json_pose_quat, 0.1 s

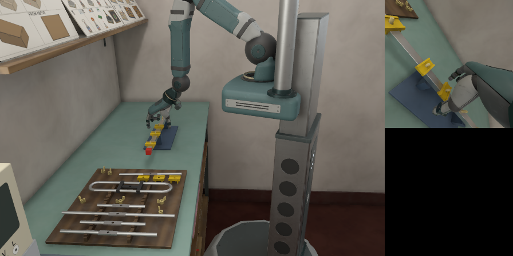R 495 43 84, 9 -22 -97, 92 39 0, 53, tips 15 1 125, 15 93 126, 6 43 68. Base. Camera -258 1147 623, 43 -82 -39, -89 -46 -3
{"arm": {"position": [0.495, 0.043, 0.084], "rotation": [0.097, 0.549, 0.827, -0.067], "gripper": 0.053, "thumb": [0.015, 0.001, 0.125], "index": [0.015, 0.093, 0.126], "middle": [0.006, 0.043, 0.068]}, "base": [0.000, 0.000, 0.000]}

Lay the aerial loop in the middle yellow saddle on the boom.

{"arm": {"rotation": [0.097, 0.549, 0.828, -0.066], "gripper": 0.061, "thumb": [0.015, -0.006, 0.125], "index": [0.015, 0.098, 0.126], "middle": [0.006, 0.043, 0.073]}}
